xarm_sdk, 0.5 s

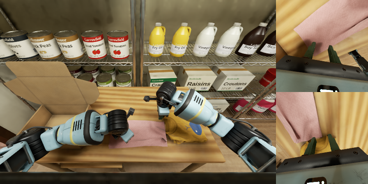R 481 -128 900, 12 -3 -99, 99 1 12, 40. L 366 73 887, 23 0 -97, -68 -72 -17, 43. Base. Head 0 44. Camera 119 0 1429, 72 0 -69, 0 -100 0
right.set_servo_cartesian([480.6, -128.5, 899.5, 172.9, 1.5, 90.2])
right.set_gripper_position(311)
left.set_servo_cartesian([366.1, 73.4, 887.1, -170.3, -9.5, -45.0])
left.set_gripper_position(332)
base.move(0.0, 0.0, 0.0)
head.move(0.1, 44.0)

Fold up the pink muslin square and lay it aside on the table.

right.set_servo_cartesian([485.2, -110.4, 894.5, 176.1, 0.8, 69.1])
left.set_servo_cartesian([358.7, 57.6, 881.6, -173.2, -9.6, -33.1])
base.move(-0.3, 0.2, 0.0)
